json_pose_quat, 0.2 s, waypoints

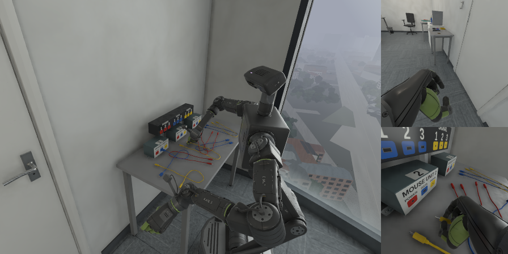R 441 -419 759, 40 -12 -91, -26 -97 1, 0, tips 18 36 106, 19 56 107, 6 44 64, -9 41 57, -21 41 52. L 476 426 901, 60 -22 -77, -35 -94 0, 11, tips 17 -28 106, 18 -66 108, 6 -43 74, -10 -40 66, -22 -39 60. Base. Camera 255 921 1609, 12 -88 -46, -99 -16 5
{"right": {"position": [0.441, -0.419, 0.759], "rotation": [0.032, 0.969, -0.126, 0.212], "gripper": 0.000, "thumb": [0.018, 0.036, 0.106], "index": [0.019, 0.056, 0.107], "middle": [0.006, 0.044, 0.064], "ring": [-0.009, 0.041, 0.057], "little": [-0.021, 0.041, 0.052]}, "left": {"position": [0.476, 0.426, 0.901], "rotation": [0.061, 0.925, -0.165, 0.336], "gripper": 0.011, "thumb": [0.017, -0.028, 0.106], "index": [0.018, -0.066, 0.108], "middle": [0.006, -0.043, 0.074], "ring": [-0.010, -0.040, 0.066], "little": [-0.022, -0.039, 0.060]}, "base": [0.000, 0.000, 0.000]}

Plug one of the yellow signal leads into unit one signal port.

{"right": {"position": [0.446, -0.417, 0.800], "rotation": [0.040, 0.959, -0.127, 0.251], "thumb": [0.019, 0.038, 0.104], "index": [0.020, 0.053, 0.106], "middle": [0.006, 0.044, 0.063], "ring": [-0.011, 0.043, 0.056], "little": [-0.021, 0.041, 0.051]}, "left": {"gripper": 0.012, "middle": [0.006, -0.044, 0.073], "ring": [-0.010, -0.041, 0.065], "little": [-0.021, -0.039, 0.059]}}
